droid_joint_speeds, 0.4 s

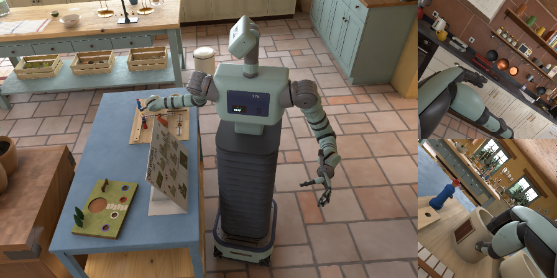R joints -39 11 69 83 7 -91 116, -312 -655 900, -37 -14 -92, -86 -32 40, 5, tips 12 28 104, 18 46 105, 3 46 106. L joints -11 26 11 130 52 -37 86, 427 289 1145, 65 -76 -9, -76 -65 -2, 81, tips 13 10 103, 18 -89 104, 3 -89 105. Torso joints 379. Base. Camera 1208 140 2134, -70 -21 -68, -23 97 -6

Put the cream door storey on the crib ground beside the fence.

[0.00, 0.02, 0.09, 0.18, 0.12, -0.21, -0.06, 1.00, 0.000, 0.000, 0.000, 0.000, 0.000, 0.000, 0.000, 0.000, 0.000, 0.00, 0.00, 0.00, 0.00, 0.00, 0.00, 0.00, 0.00, 0.000, 0.000, 0.000, 0.000, 0.000, 0.000, 0.000, 0.000, 0.000, -0.002, 0.000, 0.000, 0.000]
